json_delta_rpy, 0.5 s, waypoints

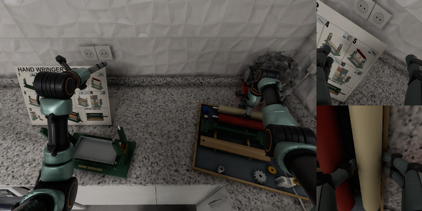R 625 -455 37, 0 0 -100, 96 -27 0, 36, tips 0 -27 145, 12 26 146, -12 26 147. L 633 286 285, 87 7 -49, 29 -87 40, 126, tips 0 75 145, 12 -74 147, -12 -74 147. Base. Head 0 49. Camera 133 -1 657, 66 0 -75, 0 -100 0

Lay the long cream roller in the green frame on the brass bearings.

{"right": {"position": {"x": 14.4, "y": 50.0, "z": 61.2}, "rotation": {"roll": 0.3, "pitch": -0.4, "yaw": -0.1}, "grip": 0.17, "thumb": {"thumb_x": 0.0, "thumb_y": 26.7, "thumb_z": -10.4}, "index": {"index_x": 0.0, "index_y": -21.0, "index_z": -7.0}, "middle": {"middle_x": 0.0, "middle_y": -21.0, "middle_z": -7.0}}, "left": {"position": {"x": -0.7, "y": -0.4, "z": 0.6}}, "base": {"forward": -0.1, "left": 0.1, "turn_left": 0.0}, "head": {"pan": -0.1, "tilt": 0.0}}
